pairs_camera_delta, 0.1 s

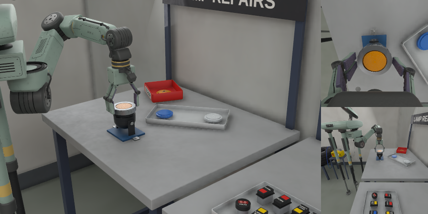R -131 -2 1393, 3 93 37, 83 -23 51, 93. Base. Camera 615, -3 -93 -37

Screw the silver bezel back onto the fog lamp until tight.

position x=+0 y=+1 z=+1 rotation rx=+0.0 ry=+0.4 rz=+0.2 grip=-23 | base forward=+0 left=+0 turn_left=+0.0
